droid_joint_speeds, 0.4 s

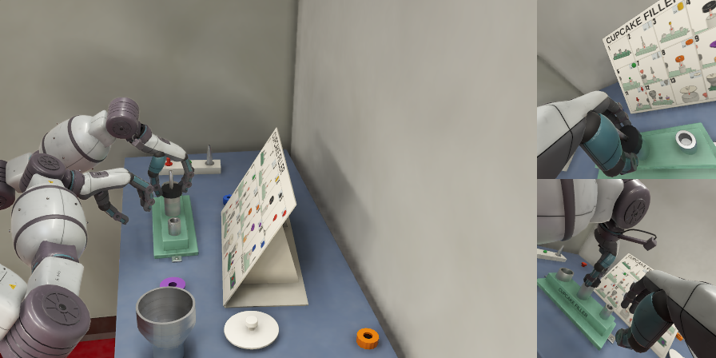R joints 64 22 -82 122 -8 -90 77, 582 137 156, 45 7 -89, 88 15 45, 42, tips 21 27 153, 34 89 155, 9 90 155. L joints 36 27 -13 110 15 -93 32, 701 289 128, -1 -1 -100, -97 -25 1, 51, tips 21 -22 153, 34 -93 154, 9 -93 154. Torso joints 540. Base. Camera 491 -1195 914, 28 84 -45, 95 -31 3

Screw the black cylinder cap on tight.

[0.00, 0.01, 0.00, 0.00, 0.00, 0.00, 0.00, 0.65, 0.000, 0.000, 0.000, 0.000, 0.000, 0.000, 0.000, 0.000, 0.000, 0.01, 0.28, 0.04, -0.13, 0.99, 0.45, -1.09, 0.71, 0.002, -0.015, -0.006, 0.001, 0.013, -0.004, -0.001, 0.012, -0.002, 0.000, 0.000, 0.000, 0.000]
